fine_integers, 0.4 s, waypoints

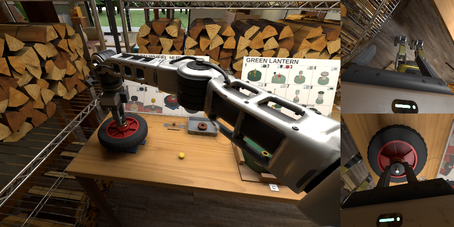R 589 -39 125, 0 0 -100, 90 -44 0, 37. L 257 225 311, 0 0 -100, 0 -100 0, 110. Base. Head -24 37. Camera 119 -35 473, 73 -32 -60, -40 -91 0
58935,-3901,12509,-26601,-16666,-10,3669,25723,22479,31066,31411,-1,-2,11000,0,0,0,-4166,6473

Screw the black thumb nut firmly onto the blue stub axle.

58935,-3901,12509,-26590,-16684,0,5783,25726,22453,31073,31414,0,-1,11000,3,-5,1,-4164,6473
